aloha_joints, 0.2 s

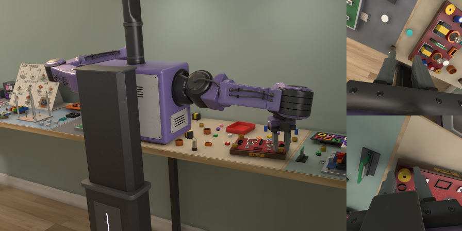R joints 139 94 29 120 -70 -97 -158, 393 -408 49, 1 0 -100, -59 81 -1, 35. L joints 101 80 89 129 -42 -119 -70, 385 289 183, 0 0 -100, 32 -95 0, 32. Torso joints 719. Base. Camera -993 -823 600, 80 53 -28, 53 -84 -5
[1.759, 1.388, 1.559, 2.260, -0.732, -2.076, -1.228, 0.34, 2.423, 1.636, 0.509, 2.088, -1.215, -1.688, -2.765, 0.37, 0.719, 0.000, 0.000, 0.000]

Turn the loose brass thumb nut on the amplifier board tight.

[1.759, 1.388, 1.559, 2.260, -0.732, -2.077, -1.228, 0.34, 2.423, 1.637, 0.509, 2.089, -1.215, -1.689, -2.775, 0.37, 0.719, 0.000, 0.000, 0.000]
